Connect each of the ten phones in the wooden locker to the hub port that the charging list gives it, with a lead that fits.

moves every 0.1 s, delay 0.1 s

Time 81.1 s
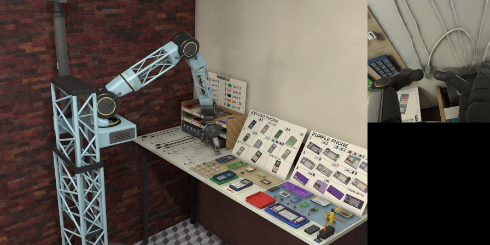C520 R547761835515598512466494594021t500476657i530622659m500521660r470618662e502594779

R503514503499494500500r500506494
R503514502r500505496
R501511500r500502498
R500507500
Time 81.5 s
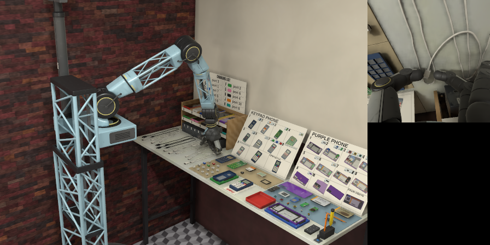C520 R548766835514598512461495592021t500476657i530622659m500521660r470625657e504598780

R500504500
R500502500
hold
hold
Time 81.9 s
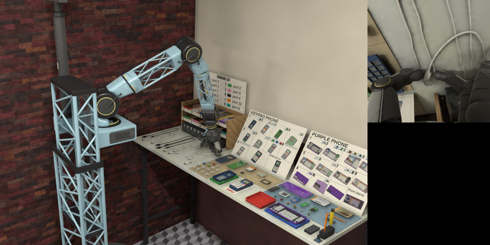C520 R548768835514598512461495592021t500476657i530622659m500521660r470625657e505599781

hold
R501499498505500503500
R501498497510500505500e518508458
R503499495509500504500
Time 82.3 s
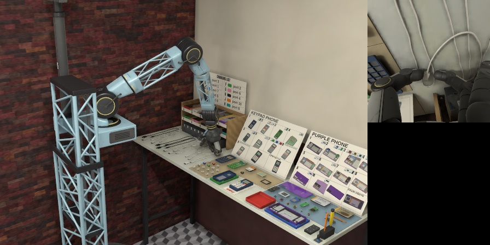C520 R548767835511598517461488591021t500476657i530622659m500521660r470625657e508600773

hold
hold
hold
hold
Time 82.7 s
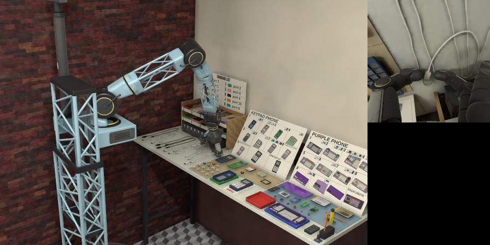C520 R549767835510597521461484591021t500476657i530622659m500521660r470625657e509601769

Rt500503500i500502498m500496500
Rt500505500m500495500
Rm500495500
Rt500504501i500503497m500495500
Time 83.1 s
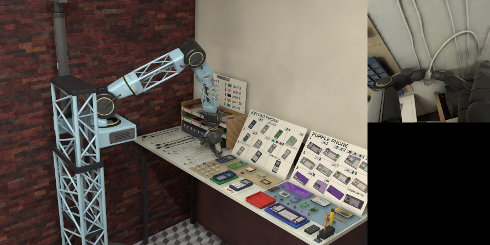C520 R549767835510597521461484591014t500479657i530621660m500517660r470625657e509601769

Rt500503500m500495500
Rt500503500m500495500
Rt500500499m500499499
Rt500504498i500502498m500494496r500497503
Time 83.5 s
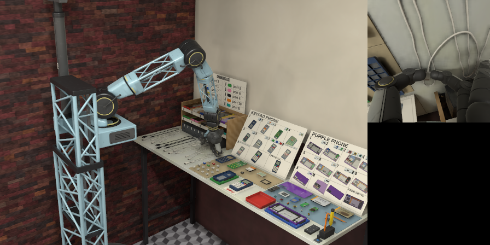C520 R549767835510597521461484591008t500482658i530621661m500513661r470625657e509601769

Ri500499500m500493496r500493506
Rt500505498i500498501m500492496r500493506
Rt500505497i500498501m500491496r500494505
Rt500506497i500501500r500494505
